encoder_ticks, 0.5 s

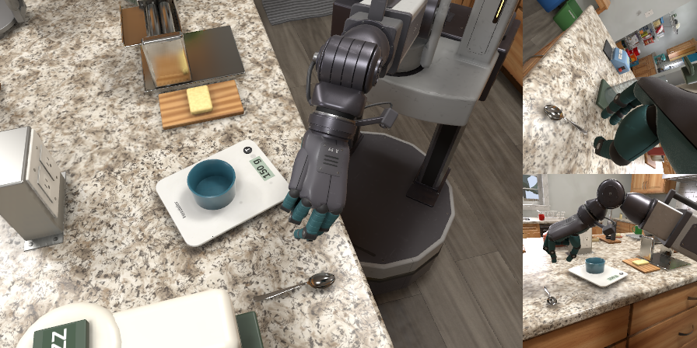R joints -8 113 50 0 -66 -30, 674 84 1053, 27 -27 -92, 85 53 10, 27, tips 15 25 122, 24 67 123, 6 67 123, -9 32 79, -18 32 71. Torso joints 525. Camera 989 239 1623, -50 -36 -79, -53 85 -5
1960,3334,50,2051,1297,1701,27,15,25,122,24,67,123,6,67,123,-9,32,79,-18,32,71,525

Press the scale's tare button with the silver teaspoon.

1926,3279,39,2075,1390,1558,21,15,29,122,24,67,123,7,66,123,-9,32,78,-18,32,71,525
